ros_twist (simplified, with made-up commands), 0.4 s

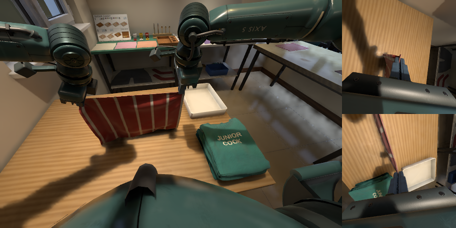R 464 -114 1061, 30 -1 -96, 96 -1 30, 2. L 462 225 1054, 29 43 -86, 96 -8 28, 2. Base. Head -10 46. Camera 109 -14 1316, 68 -12 -72, -17 -99 0

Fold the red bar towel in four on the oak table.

right_twist: {linear: {x: -0.094, y: 0.002, z: -0.041}, angular: {x: 0.00, y: -0.03, z: 0.00}}
right_gripper: {position: 0.001}
left_twist: {linear: {x: -0.092, y: 0.002, z: -0.041}, angular: {x: -0.01, y: -0.06, z: -0.01}}
left_gripper: {position: 0.001}
cmd_vel: {linear: {x: 0.000, y: 0.000}, angular: {z: 0.000}}
head: {pan: 0.00, tilt: 0.00}
